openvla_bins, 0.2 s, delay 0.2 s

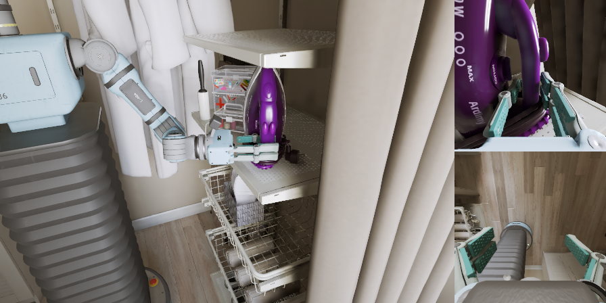R -565 229 317, 5 89 46, -93 20 -29, 120. L 102 -15 649, 100 -3 -5, -2 62 -78, 38. Camera 348, -5 -89 -46

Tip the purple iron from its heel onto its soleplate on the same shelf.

128 128 128 128 128 128 255 128 128 128 128 128 128 0
